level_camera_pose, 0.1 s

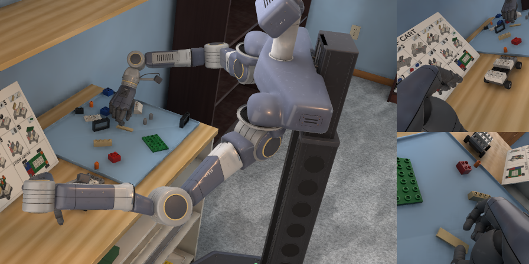R -155 1069 1707, -1 100 -2, -31 -3 -95, 14, tips 17 26 107, 18 67 108, 7 43 74, -10 40 66, -21 39 59. L -268 928 1068, 13 94 33, 45 24 -86, 96, tips 15 12 123, 21 -106 124, 4 -106 125, -13 -107 122, -28 -104 102. Base. Camera 1098, 6 53 84, 99 -11 0
R461767677499600498469497405014t500500500i500500500m500500500r500500500l500500500 L433732517513594533545524414096t500500500i500500500m500500500r500500500l500500500 B500500500

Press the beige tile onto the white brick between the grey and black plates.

R461767677499600498469498405014i500499500
